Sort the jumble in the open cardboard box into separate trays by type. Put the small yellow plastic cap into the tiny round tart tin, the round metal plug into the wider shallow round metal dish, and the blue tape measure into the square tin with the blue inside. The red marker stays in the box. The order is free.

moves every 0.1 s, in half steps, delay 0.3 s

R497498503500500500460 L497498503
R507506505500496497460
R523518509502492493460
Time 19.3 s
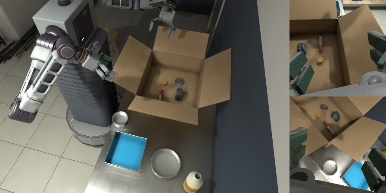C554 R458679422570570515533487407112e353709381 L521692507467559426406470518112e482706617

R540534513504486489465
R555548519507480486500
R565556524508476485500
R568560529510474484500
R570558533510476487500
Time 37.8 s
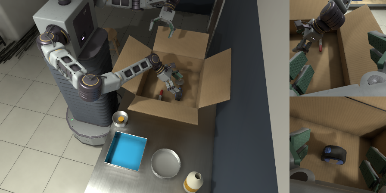C554 R549743453573565480474500403106e434684398 L521692507467559426406470518112e482706617

R500532497
R500512500
hold
hold
hold
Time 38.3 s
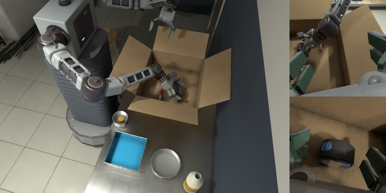C554 R553760451574565481475500403106e436690401 L521692507467559426406470518112e482706617

R497496500500500500460
R497496500499500498460
R497496500499500498460
R497498500500500500460
R497496500502500499460
R497496500502500499490
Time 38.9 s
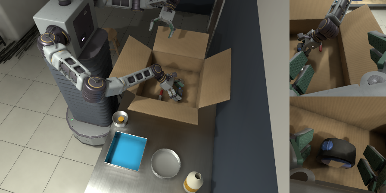C554 R553760451574565481475499403090e436691401 L521692507467559426406470518112e482706617

R497498500500500500490
R498498501500500500490
hold
hold
hold
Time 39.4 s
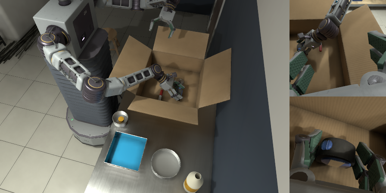C554 R553760451574565481475499403071e436691401 L521692507467559426406470518112e482706617

hold
R491484502
R484470503
R474448501
R466432497
R461418475e469462466
R457412455499504498500e457454458
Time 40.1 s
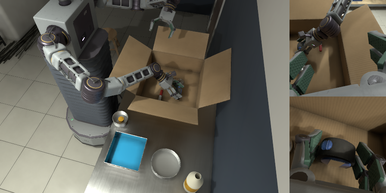C554 R552758451574565481475500403071e435690400 L521692507467559426406470518112e482706617

R457412442500504497500
R457418437500504497500
R458418431499506498500
R455420431497506497500
R454422429e433474467
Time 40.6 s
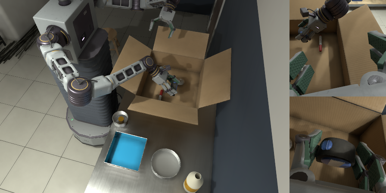C554 R540736442575564480474500403071e424680389 L521692507467559426406470518112e482706617

R452424428499504496500e430478470
R451428426500506497500e433484476
R450432422499508498500e428488477
R449436420499506498500e426492481
R446438420499506496500e422492485
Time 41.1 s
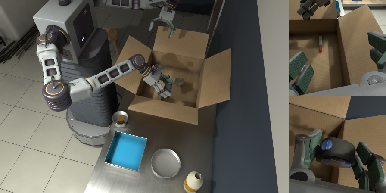C554 R528716423575561476470500405071e405674379 L521692507467559426406470518112e482706617

R443446417499506496500
R442454418499506498500
R438462417499508498500
R435474416499508498500
R433492418500508500500
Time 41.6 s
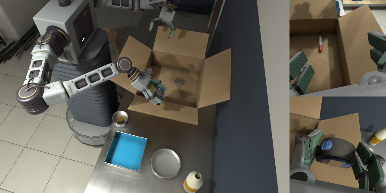C554 R514702400575560472465500406071e382672373 L521692507467559426406470518112e482707617

R433508420500508500500
R433526426500506500500
R432544432500506503500
R435560442500506503500
R442570452501506504500
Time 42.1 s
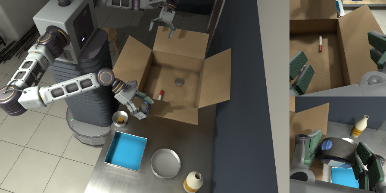C554 R497700377574559467458501409071e358676374 L520692507467559426406470518112e482707617

R445580460
R452582467501504504500
R455580475502504506500e478506511
R460574481e484508509
R470558486503500503500
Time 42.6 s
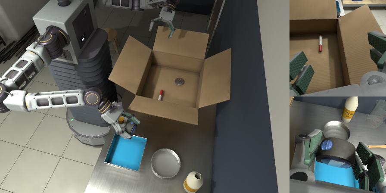C554 R482717364571561464455500411071e340679379 L520692507467559426406470518112e482707617

R475546489
R482534494
R489520499500500503500
R493506501
R497498503
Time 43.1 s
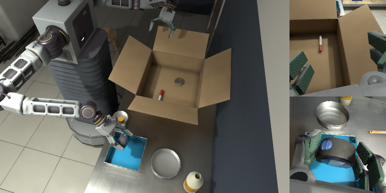C554 R473738357568564465453501412071e335680382 L520692507467559426406470518112e482706617

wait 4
R498492504
hold
R498494504
hold
hold
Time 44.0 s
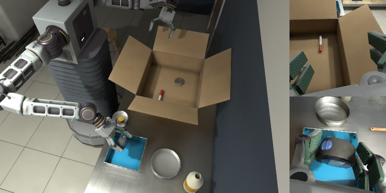C554 R472740357567565465453500412071e334680382 L521692507467559426406470518112e482706617

R507510502
R517526499
R521540498499498498500
R522550498
R517554499499498498500
R511548501
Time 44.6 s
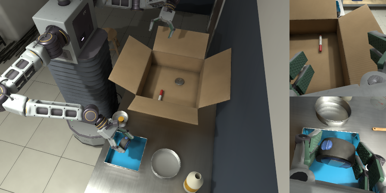C554 R475745357567565465453500412071e337680380 L520692507467559426406470518112e482706617

R504540502500498500500
R501530504
R500518503
R500508503
hold
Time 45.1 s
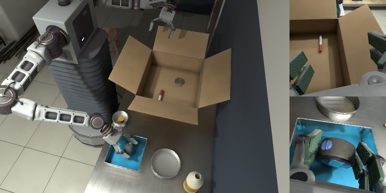C554 R479759356568565466455500411071e346680377 L521692507467559426406470518112e482706617

hold
R497498503500500500519
hold
hold
R498496501
hold
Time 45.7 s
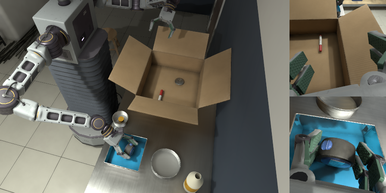C554 R479761356568564466455500411071e348680377 L521692507467559426406470518112e482706617

hold
hold
R494478505
R488458507
R483440511
R483426511e466502513
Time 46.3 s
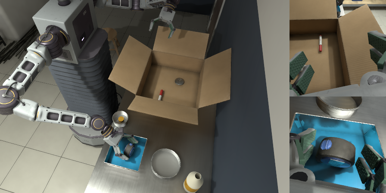C554 R479761356568565466455500411091e348680377 L521692507467559426406470518112e482706617

R493410511499500496500e471504512
R509396511498500494480e484500506
R524394513498500494500e502500499
R537394519496498493500
R543400524495496491500
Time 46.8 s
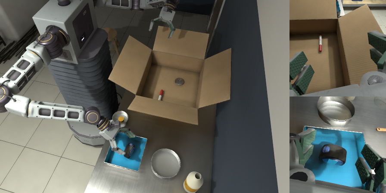C554 R476745358569564466455500411091e339680380 L520692507467559426406470518112e482706617

R549404530495496491500
R553410542496494493500
R557418552496494493500
R561430563498492494500
R565442574499490496500
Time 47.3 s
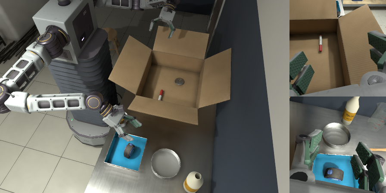C554 R486718363574558465457500410071e342680378 L521692507467559426406470518112e482706617

R564460582497490497500
R561476588499490498500
R559490592500488500500
R554504596500488500500e582484499
R550514597501488502500
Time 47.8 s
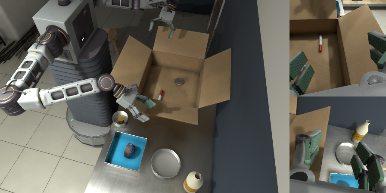C554 R503701380579554470465500406071e359676374 L521692507467559426406470518112e482706617

R548520598500488503500
R545530598501490504500
R544534596501490504500
R540538594501488504500e582494517
R537540594501488504500
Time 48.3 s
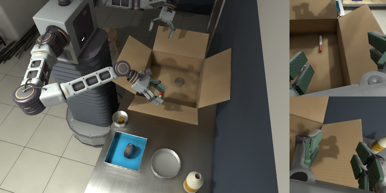C554 R518704405581555479475500403071e381673373 L521692507467559426406470518112e482706617

R536542593501490504500
R535546591501490504500
R533548592501490504500e582512535
R533548592501490504500e580510540
R535546591500490503500e580514545
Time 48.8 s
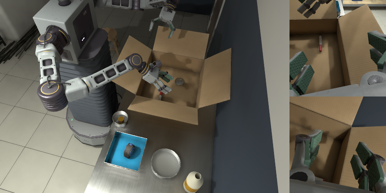C554 R530715431579559487484500401071e403673378 L521692507467559426406470518112e482706617

R532548591500490503500e575522546
R533544592501490502500e573518553
R532546591501490502500
R531538584500492500500
R527532576500494500500
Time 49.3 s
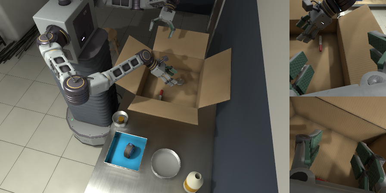C554 R540729456578562494493500400071e424676389 L521692507467559426406470518112e482706617

R523524562500494500500
R519516547500494500500e532510538
R513508534e526502531
R508504522502498499500
R501504510
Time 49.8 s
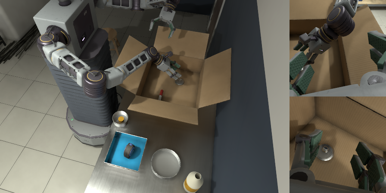C554 R549740478577564500500500400071e439682403 L521692507467559426406470518112e482706617

hold
hold
hold
hold
hold
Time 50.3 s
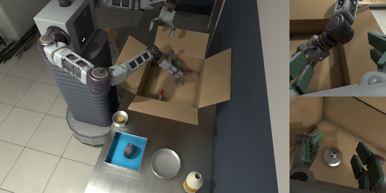C554 R551742484577563502502500400071e443683407 L521692507467559426406470518112e483707617

R499498498
R497498497
R496498495
hold
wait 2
R508512501
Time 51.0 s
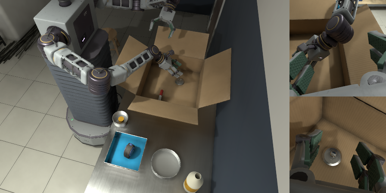C554 R551742483577563502502500400071e443683407 L521692507467559426406470518112e483707617

R517528501
R523542502499500498500
R524548501499498498500
R518552500
R513548500e511524522
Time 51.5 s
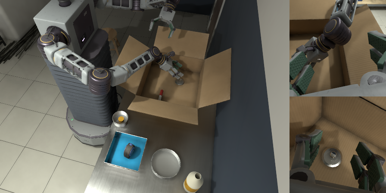C554 R553746483577563502502500400071e444685409 L521692507467559426406470518112e483707617

R506538500
R502526499
R499512498
hold
hold
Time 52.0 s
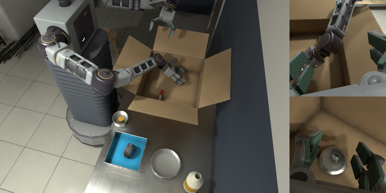C554 R559759483578563502503500400071e446692414 L521692507467559426406470518112e483707617

hold
R497496500500500500460
R497496500500500500460
R497496500500500500460
R497498500500500500460
R497498500500500500460
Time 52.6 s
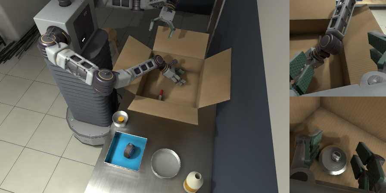C554 R559761483578563502503500400067e446693414 L521692507467559426406470518112e482707617

R497496500500500500478
hold
hold
hold
hold
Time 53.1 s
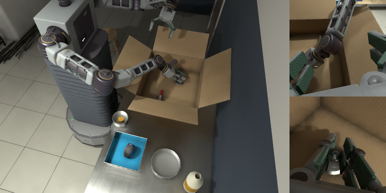C554 R559761483577563502503500400018e446693414 L521692507467559426406470518112e483707617

R490486498
R483472499
R476452494
R469438485499502498500e484470472
R469430460500504497500e479460463
R474426438502506499500e467462455
R477430423500508500500e460468450
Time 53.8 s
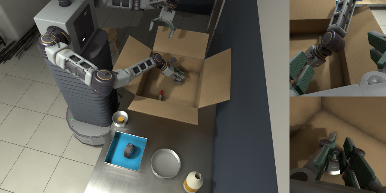C554 R556756483578563502503500400018e445690411 L521692507467559426406470518112e483707617

R480422417500510497500e459462454
R476442416500508500500e457478455
R483428415500508497500e451468457
R480438415499510498500
R480440415499510498500
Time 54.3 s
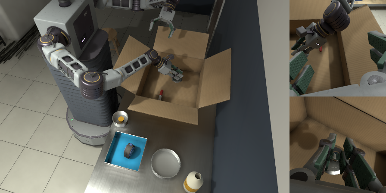C554 R550739469579562498498500400018e435680398 L521692507467559426406470518112e483708617

R479438413500508497500
R478440411500510497500e451482470
R478442411499510498500e451482473
R479442410499510498500e451482476
R478452411500510497500e454494479
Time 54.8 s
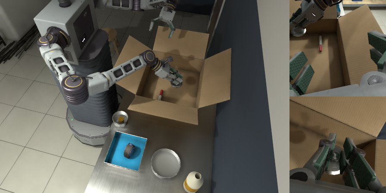C554 R544721443579560491489500401018e420674386 L521692507467559426406470518112e483707616

R478450411500510497500e452492480
R477452407499510498500
R476456406499510498500
R474460404499510498500
R474464404499510498500
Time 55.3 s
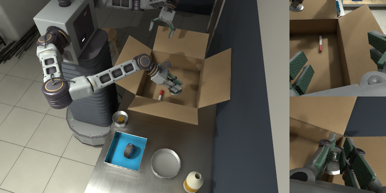C554 R539708421580559485481500402018e404670379 L521692507467559426406470518112e483707617

R471474404499510498500e461500491
R470484402500510497500e462498492
R469496401499510498500
R469508404500510500500
R470528408500510500500
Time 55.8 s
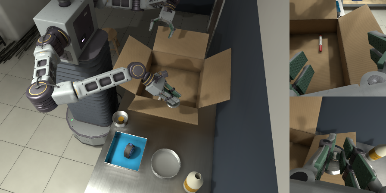C554 R532698392578557476471500404018e391670375 L521692507467559426406470518112e483707617

R470544415500508500500
R471558428500508503500
R473572437500508503500
R476580447500506503500
R478586456501504504500
